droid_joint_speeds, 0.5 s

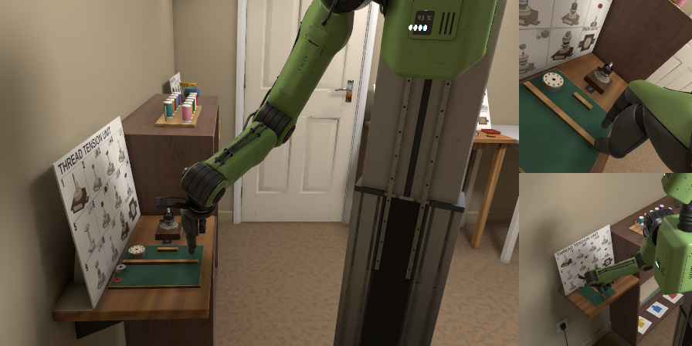R joints -8 27 88 -109 135, 265 -426 58, -1 -3 -100, -74 -67 3, 8, tips 15 30 124, 15 63 126, 6 43 74, -10 40 66. Torso joints 883. Base. Camera 890 45 516, -85 -41 -34, -45 89 4

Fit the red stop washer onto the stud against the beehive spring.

[0.05, -0.05, -0.24, 0.20, -0.01, 0.91, 0.000, 0.000, 0.000, 0.000, 0.000, 0.000, 0.000, 0.000, 0.000, 0.000, 0.000, 0.000, 0.000, 0.000, 0.000, 0.000]
